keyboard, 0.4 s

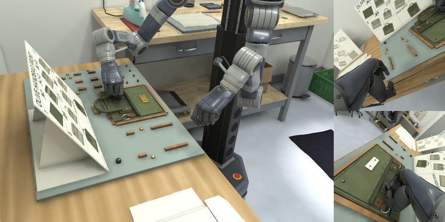R -172 616 1033, 0 100 0, 40 1 -91, 2, tips 17 36 107, 18 61 108, 6 45 70, -10 41 62, -22 41 56. L 149 565 792, 0 100 0, 87 0 49, 10, tips 18 -29 107, 17 -65 108, 7 -43 74, -10 -40 66, -21 -39 60. Base. Camera 640, 2 55 84, 100 -4 0

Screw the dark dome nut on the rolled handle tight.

R> z7 thumb -6 -8 2 index 3 8 2
